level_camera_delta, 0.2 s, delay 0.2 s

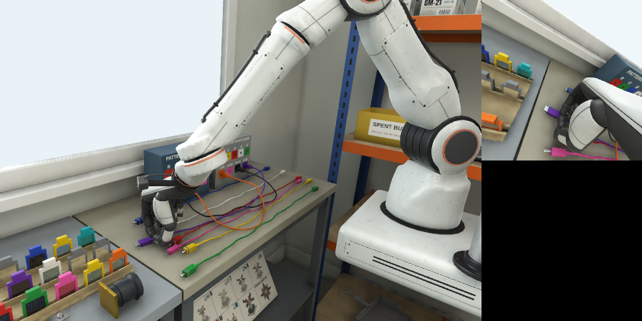R -181 431 678, -7 100 -5, -62 0 79, 0, tips 25 55 154, 27 76 156, 9 62 97, -14 57 87, -30 57 78. Base. Camera 427, 2 30 95, 100 -6 0

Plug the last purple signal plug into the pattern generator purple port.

R500494500500500500500t501505498i501495498m500500494r500502494l500502495 B500500500
